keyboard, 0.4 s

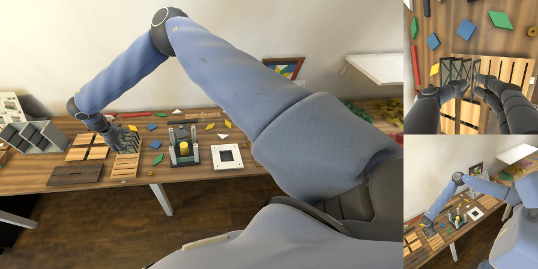R -441 754 563, -3 95 31, 8 31 -95, 13, tips 0 -19 177, 15 16 178, -15 17 178. Base. Camera 899, 0 77 64, 100 0 0

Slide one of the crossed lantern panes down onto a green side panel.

> a3 f23 w7 x1
